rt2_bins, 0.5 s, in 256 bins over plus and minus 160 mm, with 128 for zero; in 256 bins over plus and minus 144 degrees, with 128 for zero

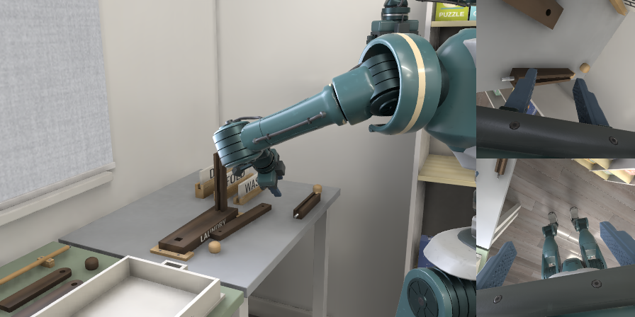R 416 2 457, 0 0 -100, 0 -100 0, 110. L 572 267 104, 53 -46 -71, 68 -28 68, 48. Base. Camera -721 673 560, 94 -21 -26, -22 -98 -2

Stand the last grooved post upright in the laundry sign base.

0 128 128 128 128 128 128 0 149 84 121 117 142 145 143 128 128 128
